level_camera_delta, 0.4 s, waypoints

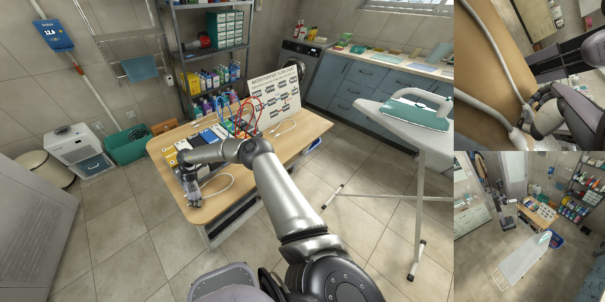R -135 614 261, -21 97 -16, 48 -4 -88, 3, tips 15 27 90, 15 49 91, 6 37 56, -8 34 50. Base. Head -18 48. Camera 1375, 0 74 67, 100 0 0

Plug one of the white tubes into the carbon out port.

R500489500500499500497t502517491i504484490m500501498r500501498 B500500500 E499500
